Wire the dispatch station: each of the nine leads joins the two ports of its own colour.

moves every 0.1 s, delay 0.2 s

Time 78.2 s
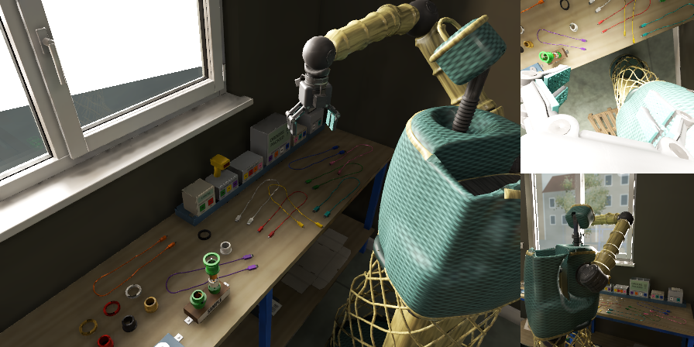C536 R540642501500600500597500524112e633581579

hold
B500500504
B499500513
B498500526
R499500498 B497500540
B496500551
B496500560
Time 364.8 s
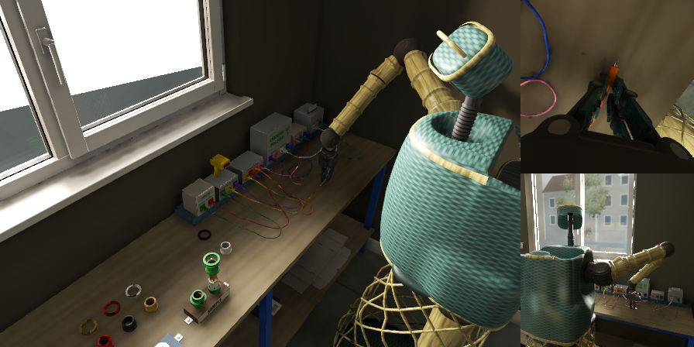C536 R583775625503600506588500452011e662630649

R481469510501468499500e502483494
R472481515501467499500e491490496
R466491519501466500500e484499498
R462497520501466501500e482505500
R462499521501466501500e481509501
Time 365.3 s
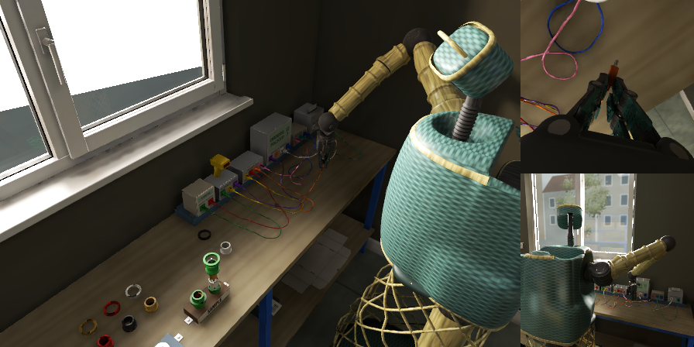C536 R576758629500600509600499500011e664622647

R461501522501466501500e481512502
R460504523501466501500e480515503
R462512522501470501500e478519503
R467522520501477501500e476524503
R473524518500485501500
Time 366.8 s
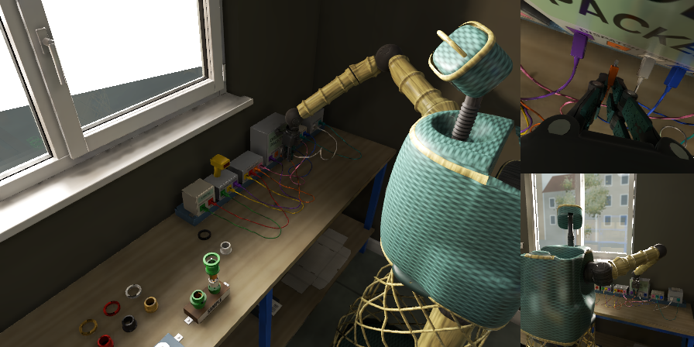C536 R537768654491599507562500579011e640639648

hold
R494499500
R489498502
R490499503
R493500503
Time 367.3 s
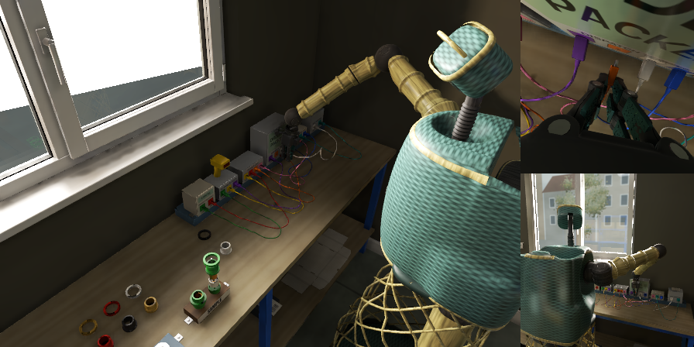C536 R535767654491599507562500579011e638640648

R494500504
R494499504
R495499503
hold
hold
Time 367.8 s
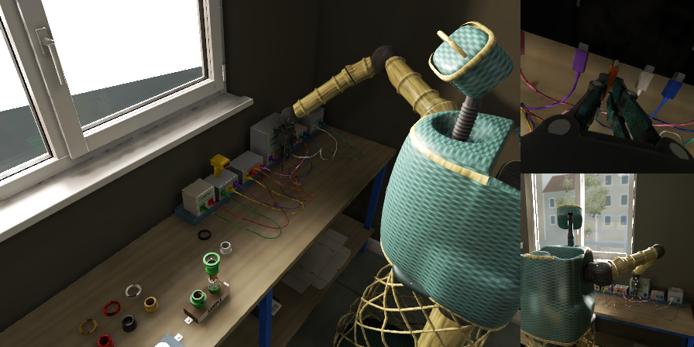C536 R533767656492599506562500578011e635641647

R495499503501500502500
R493499504502500502500
R492499505502500503500e499501500
R491498506503500504500e501502501
R492498505
R492498505502500503500
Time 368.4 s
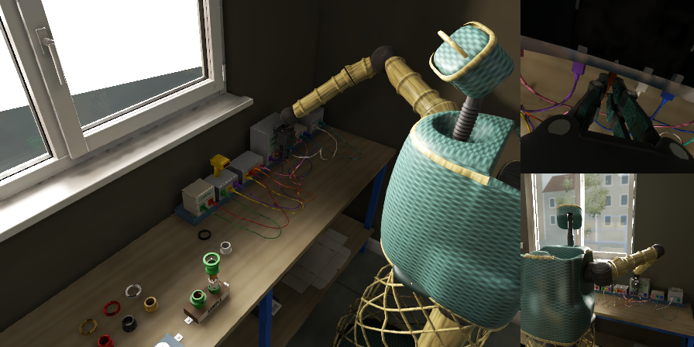C536 R532768657491599507562500578011e635641647

hold
hold
R497498502
R500498499
R501498498
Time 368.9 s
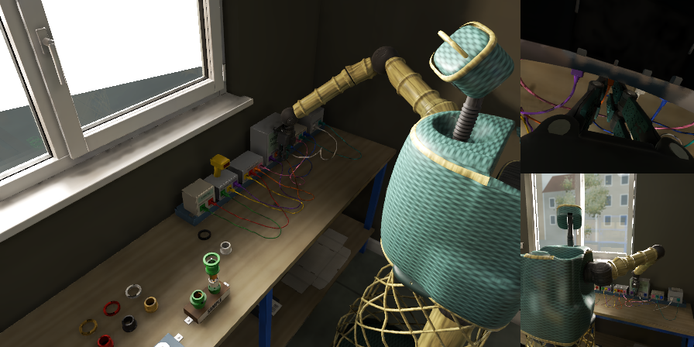C536 R532768657490599508562500578011e635641647

hold
hold
R500499499500500500500
hold
hold
hold
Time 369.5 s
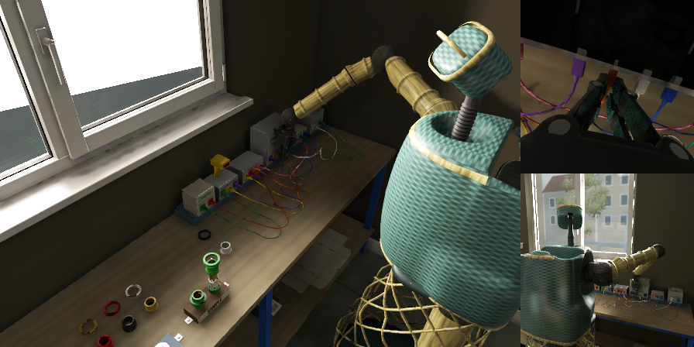C536 R532768657489599509562500578011e636640647

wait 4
R500499499500500500519
hold
hold
R500500500
R501499500
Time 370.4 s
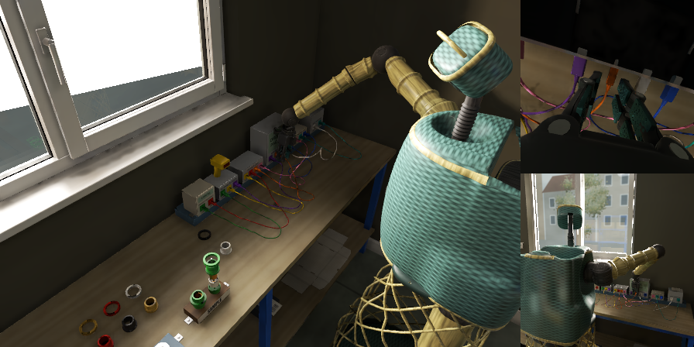C536 R532768657489599509562500578030e636640647

R502495498
R504489495501500501500
R508483492
R512478490
R516472487499500499500e522484501
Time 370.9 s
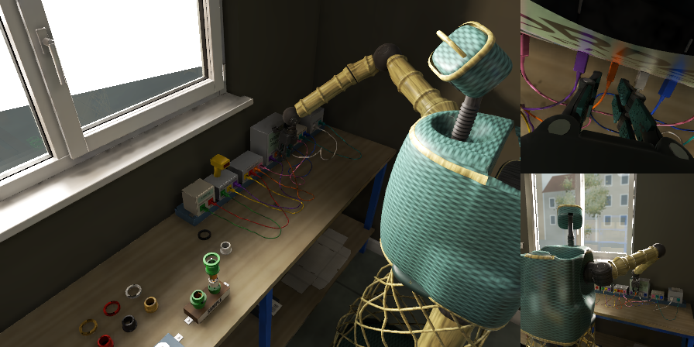C536 R533765655488599510562500578030e637638647

R520468484498499498500
R525465480497500496500
R528463477497500496500e528478498
R529463476497500495500e531480498
R529464477496500495500e529482497
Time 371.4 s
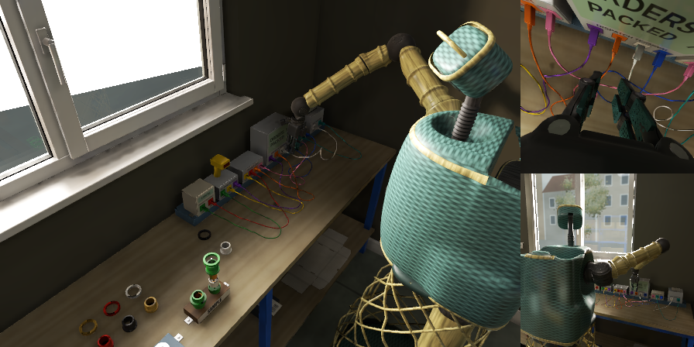C536 R546746646491599507562500578030e653625647

R527466479496500495500e527483496
R524470481497500496500e524486496
R519475483498500496500e519489497
R515480487498500497500
R510487491498500498500
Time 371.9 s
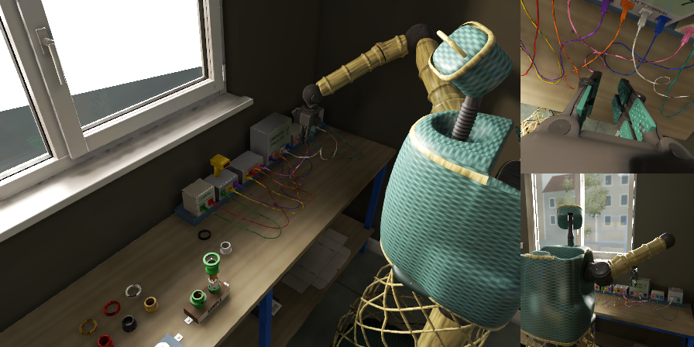C536 R558731636497600502562500578030e665618645

R506492495
R502496497499500499500
R500499499
hold
hold
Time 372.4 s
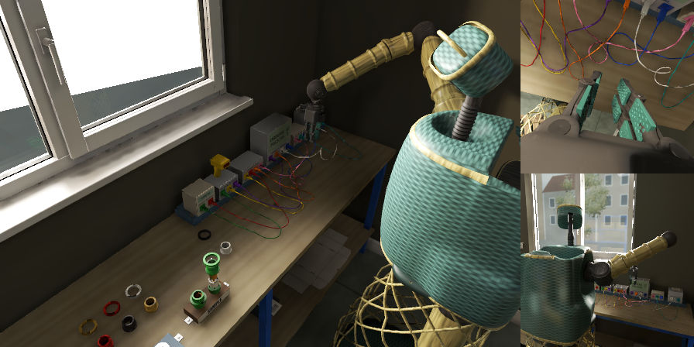C536 R562725632499600500562500578030e670615644

hold
hold
hold
hold
hold
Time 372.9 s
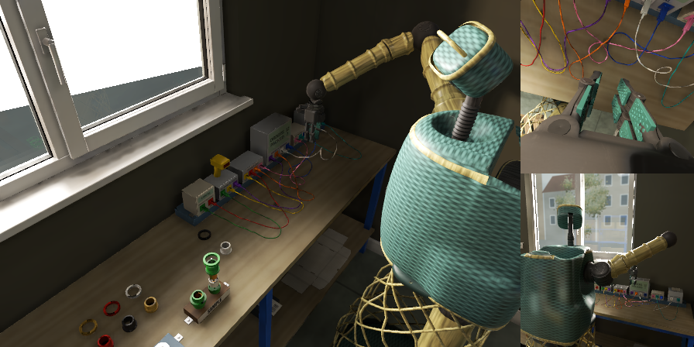C536 R562725632500600500562500578030e670615644

hold
hold
hold
hold
hold
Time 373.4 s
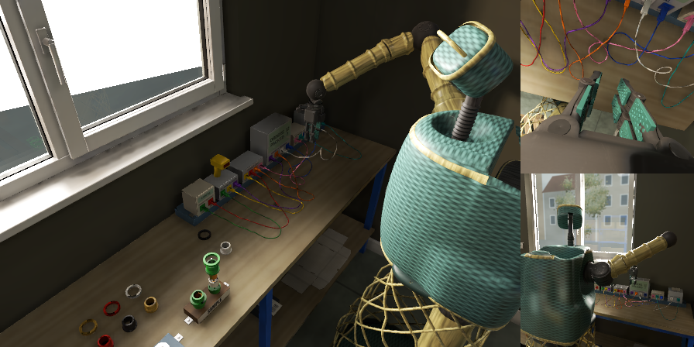C536 R562725632500600500562500578030e670615644

done
